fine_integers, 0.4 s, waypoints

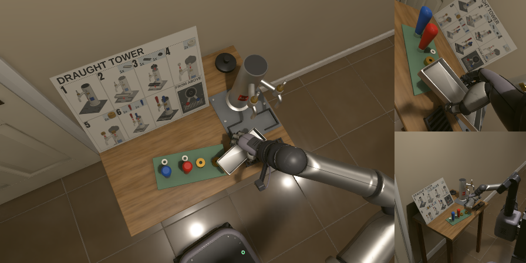R 459 -227 908, 0 1 -100, 98 18 0, 53, tips 12 7 104, 17 73 105, 3 73 105, -10 73 102. Base. Camera 404 31 1668, 23 -22 -95, -54 -84 7
45910,-22673,90751,-20117,-24076,-59,5296,1216,699,10444,1748,7255,10536,322,7254,10486,-1044,7262,10241,0,0,0

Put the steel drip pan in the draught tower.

46525,-30695,86512,-22846,-21533,27,3847,1317,2499,10244,1738,6375,10490,422,6554,10486,-1079,6896,10229,-13,-9,-2
